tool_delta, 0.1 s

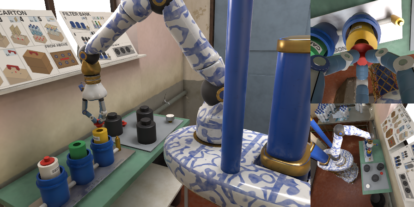R -240 338 827, -1 100 1, 95 0 30, 10, tips 0 -13 146, 11 7 146, -11 6 146. Base. Camera 541, -2 32 95, 100 5 0

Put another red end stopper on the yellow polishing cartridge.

R500499505500500500490t500512494i486489491m516493491 B500500500
